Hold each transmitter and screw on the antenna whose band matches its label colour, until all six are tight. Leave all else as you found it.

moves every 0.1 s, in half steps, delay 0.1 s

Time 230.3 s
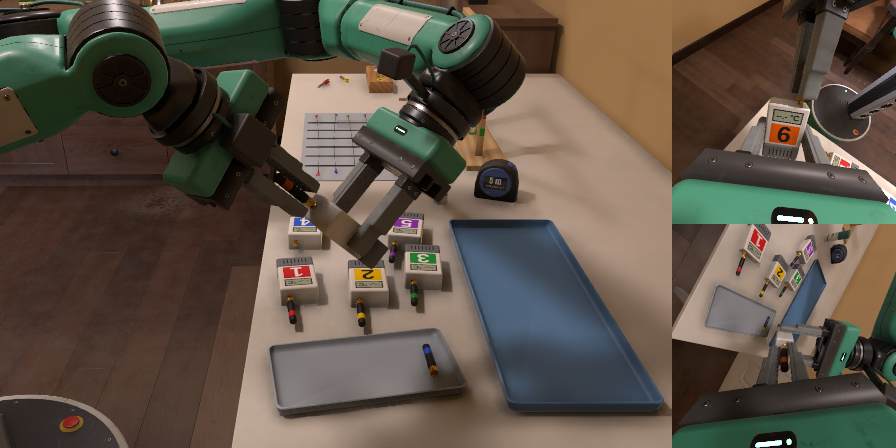C527 R493566399562571534535436568016e371552362 L501576400438570466452500588049e493543502

R496498502461454478500
R496498500486484493500
hold
R496496502506506502500
R496498502531534515500
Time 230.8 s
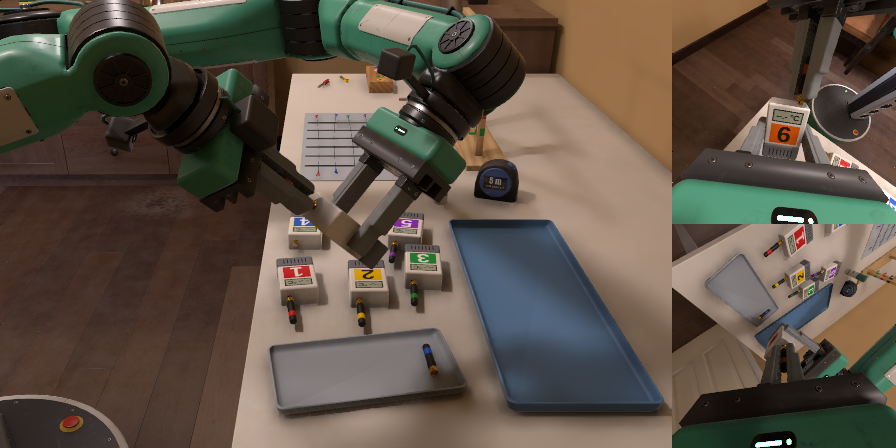C527 R493566399562571534507452588008e371552362 L501576400438570466452500588049e493543502

R496498500557564531500
R496496500568578537500e506506506
R498496502570580537500
R498498502570580537500
R496498502570578537500
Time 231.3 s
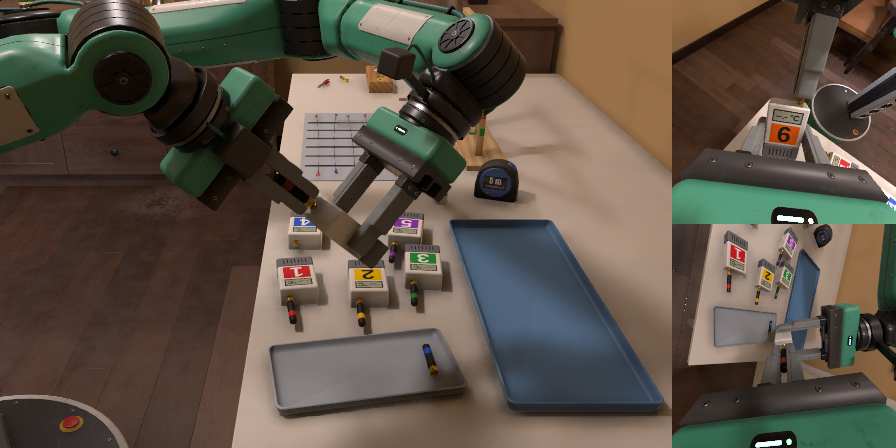C527 R494566399562571533566430527008e371552363 L501576400438571466452500588049e493543502

R496498500572578537500
R496498500572580537500
R496498502570580537500
R496496502570580537500
R496496502570580537500
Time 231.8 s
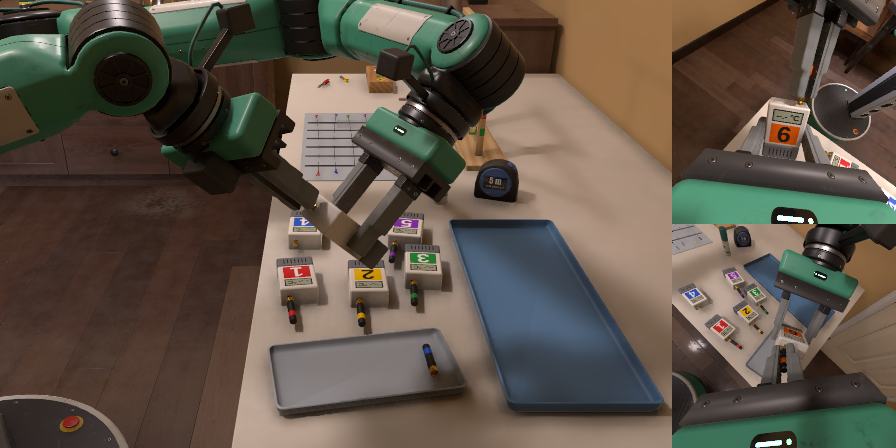C527 R493567399562571533569472433008e371552362 L501576400438571466452500588049e493543502

R498496502570578537500 L498496500498500502500
R498498502570580537500
R496498502570580537500
R496496502570580535500e500512502
R496496500570580535500
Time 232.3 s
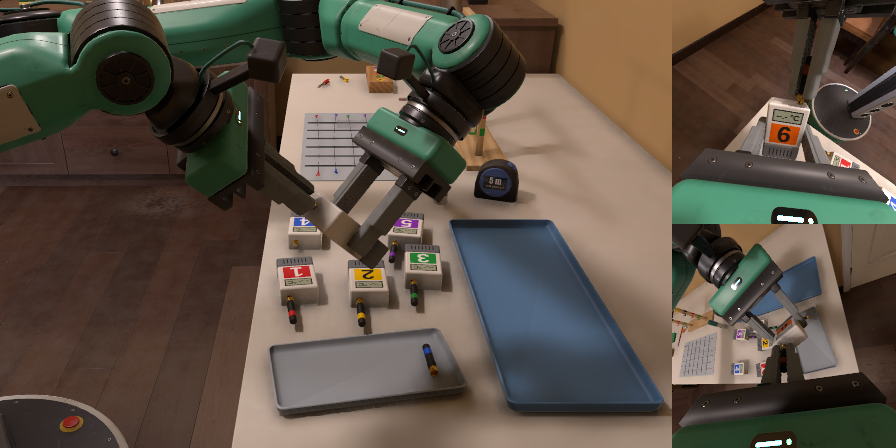C527 R494567399561571534498544410008e371551363 L501576400438571466452500588049e493543502

R496498502570580537500
R496498502570580537500
R496498502570580537500
R496496500570580537500
R496496500570580537500
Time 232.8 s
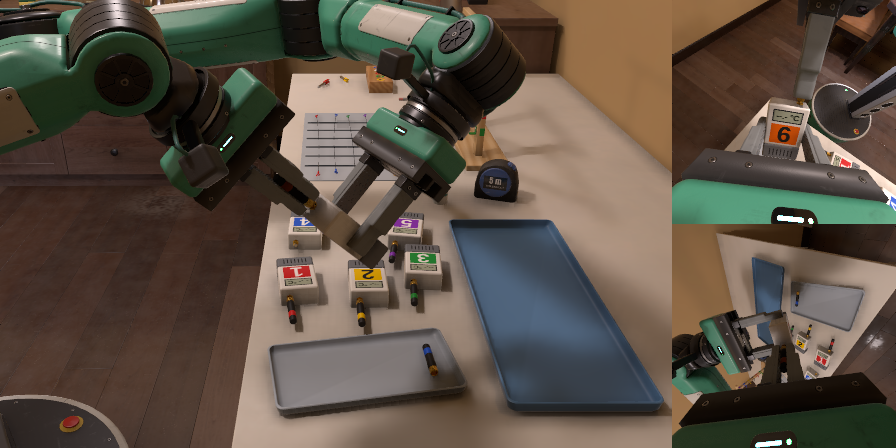C527 R494567399562571534430569483008e371552363 L501576400438571466453501588049e493543502

R496498502570580537500
R496498502570580537500
R496496502568578537500
R496498500559566533500
R496498500547552524500
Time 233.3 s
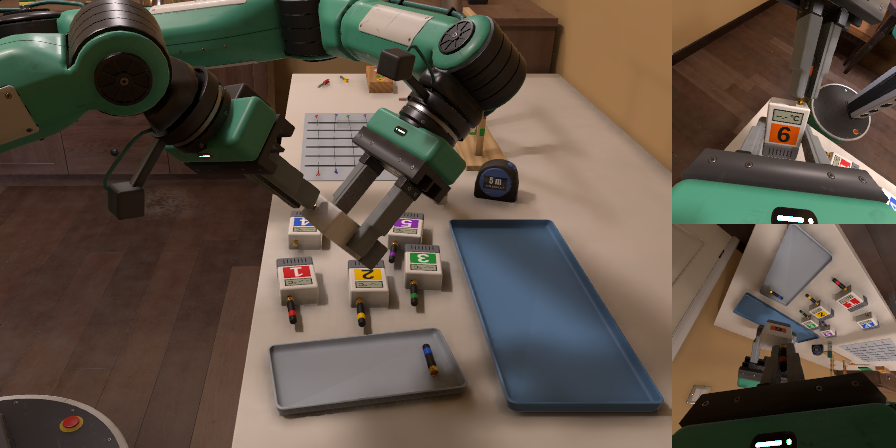C527 R494566399562571534435523572009e371551362 L501576400437570466453500588049e493543501

R496498500531536517500
R496498500520520511500
R496498502510510504500
hold
hold
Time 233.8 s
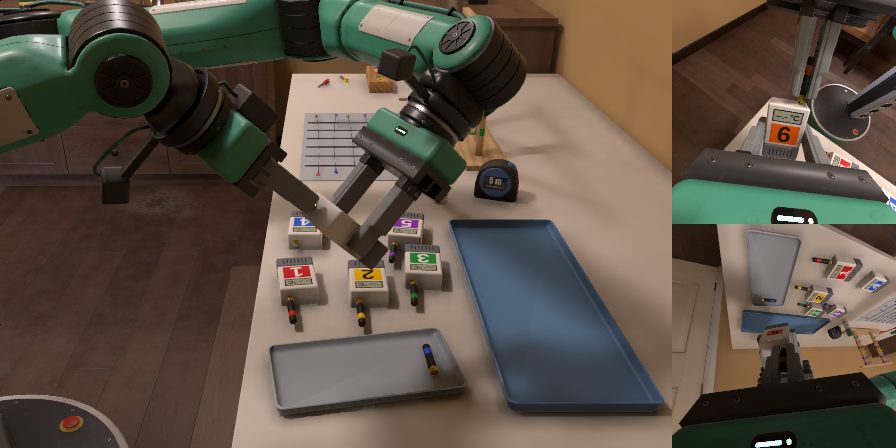C527 R494567399562571534453499588009e371551362 L501576400437570466452500588049e493543501

R496498500500500500517
hold
hold
hold
R496496502498498498500 L498500502
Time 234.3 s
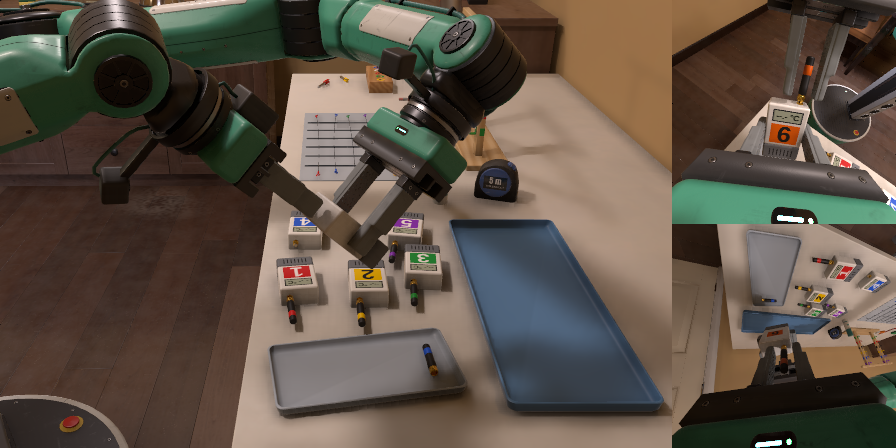C527 R494567399562571534453499588026e371551362 L501576400438570466452500588049e493543502

R496496502486484491500 L508510506
R496498500471466485500 L521524515
R498498500451446474500 L539548532502498498500e502510502
R498496502438430465500 L550564550504492494500
R496496502432422463500 L534554580511478484500
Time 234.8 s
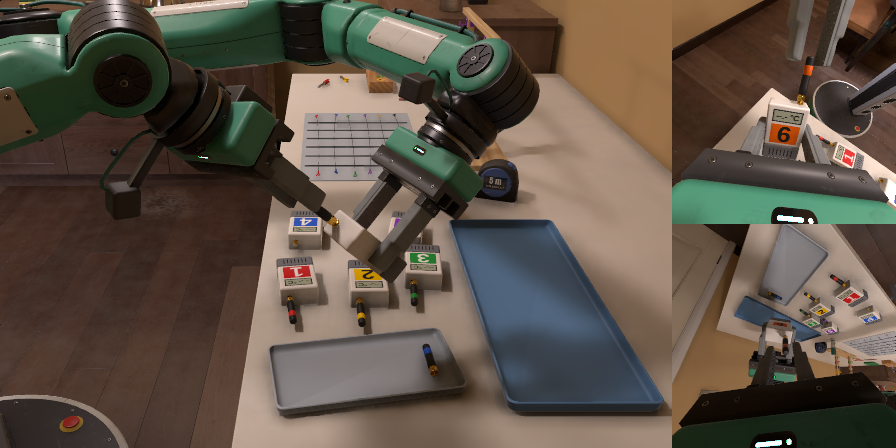C527 R494566399562571534430530565026e371551362 L508585405439571466451500587049e493545503

R494496502430422461500 L511538607517464475500
R494494504430420461500 L498524622521456471500
R494496502430420461500 L494522626525456473500
R496498498432422461500 L496524624527456477500
R498500496432422461500 L496526624529456479500
